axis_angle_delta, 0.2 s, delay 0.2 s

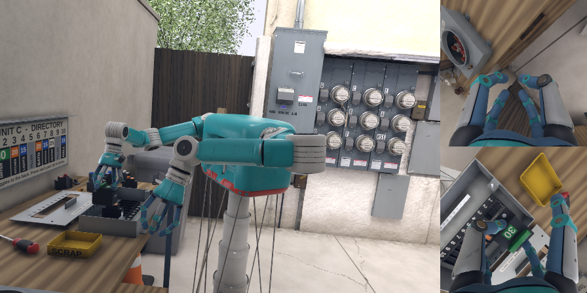R 569 -34 159, 19 25 -95, 86 -52 4, 37, tips 0 -24 122, 78 0 121, 0 27 122, -83 0 119. L 502 391 184, 42 9 -90, -45 -85 -29, 27, tips 0 21 123, 21 0 123, 0 -20 123, -21 0 123. Base. Camera 693 1050 521, -47 -87 -17, -88 46 9

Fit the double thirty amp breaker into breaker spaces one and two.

right position: -1.0 0.6 -1.0; rotation: 0.95 0.31 -0.01 0.7; gripper: 2.3; thumb: 0.0 3.1 -2.0; index: 0.0 0.0 0.0; middle: 0.0 -4.4 -3.4; ring: -0.3 0.0 -0.2
left position: 0.0 0.0 0.0; gripper: 2.8; thumb: 0.0 0.1 -0.1; index: 0.0 0.0 0.0; middle: 0.0 0.0 0.0; ring: 0.0 0.0 0.0
base: 0.0 0.0 0.0
